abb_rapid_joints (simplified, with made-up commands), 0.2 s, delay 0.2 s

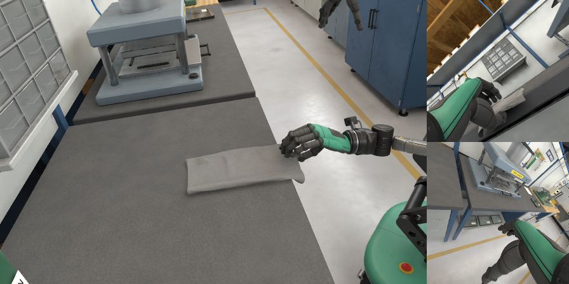R joints 104 19 -79 113 -116 101 -91, 428 48 379, 0 0 -100, 100 0 0, 96, tips 15 -12 123, 21 106 124, 4 106 125, -13 107 122, -28 104 102. L joints -37 13 14 128 -85 -43 102, 360 465 190, 61 62 -50, -36 -35 -86, 29, tips 15 -26 124, 21 -70 125, 4 -70 125, -12 -68 122, -27 -71 110. Torso joints 256. Camera 14 1053 706, 60 -57 -56, -75 -65 -14
T_ROB_R: MoveAbsJ [103.8,19.5,-79.3,113.1,-115.8,100.5,-91.4], v10, fine, tool0;
T_ROB_R: g_MoveTo 96.0;
T_ROB_R: Set_thumb [14.9,-12.0,123.1];
T_ROB_R: Set_index [21.1,105.6,124.2];
T_ROB_R: Set_middle [3.9,106.3,125.3];
T_ROB_R: Set_ring [-12.6,106.7,121.6];
T_ROB_R: Set_little [-28.2,104.3,102.2];
T_ROB_L: MoveAbsJ [-36.9,12.8,14.0,127.5,-85.0,-43.3,102.1], v10, fine, tool0;
T_ROB_L: g_MoveTo 29.4;
T_ROB_L: Set_thumb [15.5,-25.6,123.8];
T_ROB_L: Set_index [21.0,-69.9,125.0];
T_ROB_L: Set_middle [4.3,-70.0,125.3];
T_ROB_L: Set_ring [-12.3,-67.9,122.0];
T_ROB_L: Set_little [-27.5,-71.1,109.5];
Set_torso [255.8];

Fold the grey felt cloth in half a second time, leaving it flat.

T_ROB_L: MoveAbsJ [-37.3,12.6,14.1,128.4,-84.7,-43.3,101.6], v20, fine, tool0;
T_ROB_L: g_MoveTo 17.3;
T_ROB_L: Set_thumb [15.1,-31.1,124.4];
T_ROB_L: Set_index [21.0,-62.1,125.5];
T_ROB_L: Set_middle [4.3,-62.1,125.3];
T_ROB_L: Set_ring [-12.3,-61.1,122.0];
T_ROB_L: Set_little [-27.6,-62.6,109.5];
